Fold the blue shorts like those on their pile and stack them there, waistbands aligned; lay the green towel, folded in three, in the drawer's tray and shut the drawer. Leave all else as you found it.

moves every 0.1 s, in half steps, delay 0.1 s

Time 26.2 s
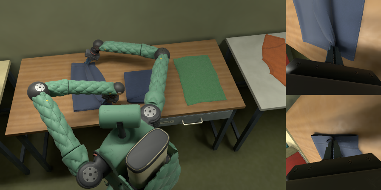C553 R377875621443582492581557511004e531827591 L422875519443582502582557496004e350777468

hold
R501496497 L501498497
hold
R503496498 L503496498
R509494499 L508496497
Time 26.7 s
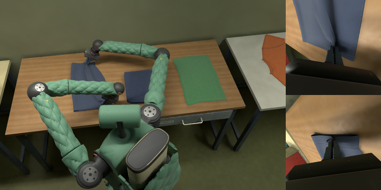C553 R377875621443582492581557511004e530827592 L422875518443582502582557496004e350777468

R513494499 L513494499
R514494500 L516494499
R512494500500500500515 L513494499501500502516
R506492499 L508496497
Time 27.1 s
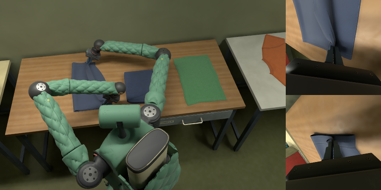C553 R380875621443582492581557511004e532828591 L424875519443582502582557497004e351777470

R503492498501500502529 L505496497500500500532
L503494498
R503496498500500500506 L502494499500500500515
L502496499
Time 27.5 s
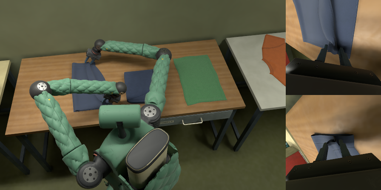C553 R380874621443582492581558512036e533828591 L425874519443582502582557497036e353777470

hold
hold
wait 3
R502482496501500494500 L502484496501496494500
R504470495503498489500 L502472496501494487500
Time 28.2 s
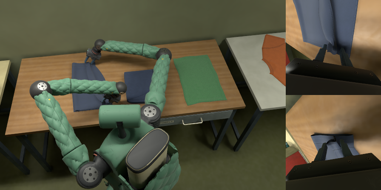C553 R380874621443582492581558511042e534828591 L425874519442582502582558496042e353777470

R504462491502496485500 L499466498501492483500
R504466491503496482500 L499466498500490481500
R505470490503496482500 L499472503500490481500
R506480487503496479460 L498482504502490480460
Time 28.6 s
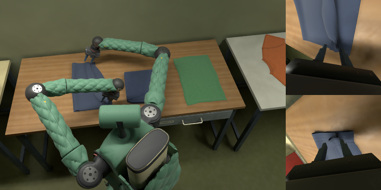C553 R381868620451587492586549514042e530824591 L425868519451587500587549502042e347777466

R504490483505496478460 L493492507502488480460
R499496479505494478460 L488496510503486479460
R497498473505492478464 L481500514505486478468
R494498468505492478500e451484505 L474500519505488478500
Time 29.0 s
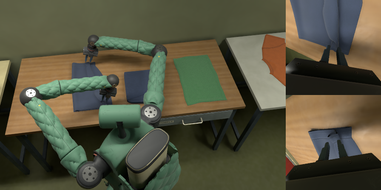C553 R382866618463593494591537517025e524820592 L425866520463593497592537508021e338782461

R491498463505492478500e448482504 L467500523503488479500
R489498460505494478500e446484503 L459500525503486479500
R487500456506494480500e447486502 L459500528505488478500
R486502455506494480500 L455502530506488480500
